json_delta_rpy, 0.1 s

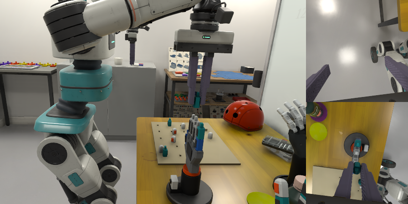R 412 -448 282, 0 1 -100, -100 -1 0, 17. L 220 381 275, 0 0 -100, 0 -100 0, 128. Base. Camera 265 -973 432, 7 95 -29, 100 -5 5

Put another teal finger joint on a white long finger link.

{"right": {"position": {"x": 1.2, "y": -4.8, "z": -6.4}, "grip": 0.00}}
